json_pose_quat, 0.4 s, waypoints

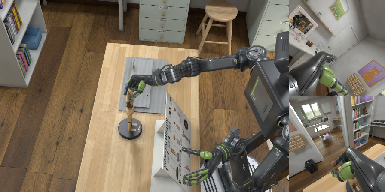R 690 -112 382, 67 39 -64, 51 -86 1, 9, tips 15 30 124, 15 64 125, 6 44 74, -10 40 66, -21 39 60. L 555 305 485, 98 -22 2, -22 -97 -9, 96, tips 15 12 123, 21 -106 124, 4 -106 125, -13 -107 122, -28 -104 102. Base. Camera 839 824 1599, -14 -60 -79, -98 20 3
{"right": {"position": [0.690, -0.112, 0.382], "rotation": [0.107, -0.872, -0.242, -0.413], "gripper": 0.009, "thumb": [0.015, 0.030, 0.124], "index": [0.015, 0.064, 0.125], "middle": [0.006, 0.044, 0.074], "ring": [-0.010, 0.040, 0.066], "little": [-0.021, 0.039, 0.060]}, "left": {"position": [0.555, 0.305, 0.485], "rotation": [0.047, 0.691, -0.110, 0.713], "gripper": 0.096, "thumb": [0.015, 0.012, 0.123], "index": [0.021, -0.106, 0.124], "middle": [0.004, -0.106, 0.125], "ring": [-0.013, -0.107, 0.122], "little": [-0.028, -0.104, 0.102]}, "base": [0.000, 0.000, 0.000]}

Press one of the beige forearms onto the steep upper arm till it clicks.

{"right": {"position": [0.691, -0.112, 0.381], "gripper": 0.000, "thumb": [0.015, 0.037, 0.124], "index": [0.016, 0.058, 0.125], "middle": [0.006, 0.043, 0.074], "ring": [-0.010, 0.041, 0.066], "little": [-0.021, 0.040, 0.060]}}
